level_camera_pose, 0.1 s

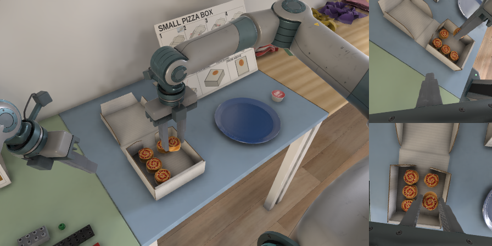R -26 601 520, 1 100 0, 82 -1 57, 42. L -224 559 398, 39 88 27, 92 -33 -22, 0. Base. Camera 1421, 1 71 71, 100 -1 0
R494650380501600500582499557042 L444640350539588527592467478000 B500500500

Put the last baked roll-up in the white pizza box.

R493650379500600500582500557041
